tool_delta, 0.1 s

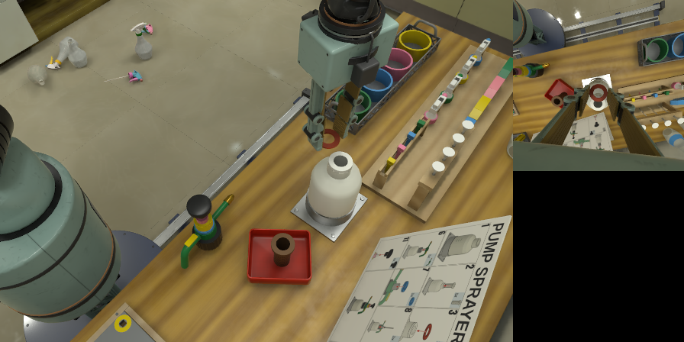R 125 607 497, 0 100 0, 87 0 50, 46. Base. Camera 1597, -2 83 56, 100 2 0

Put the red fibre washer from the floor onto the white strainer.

R473503504500500500495 B500500500
